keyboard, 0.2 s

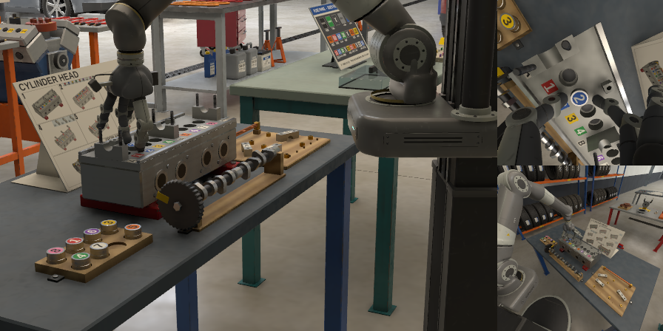R -273 453 1746, -3 100 4, -54 -5 84, 44, tips 0 -35 176, 30 119 162, 0 33 178, -30 120 161. Base. Camera 614, 0 29 96, 100 1 0

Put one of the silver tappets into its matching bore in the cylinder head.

> r1 thumb 0 -1 0 index 0 1 -1 ring 0 1 -1
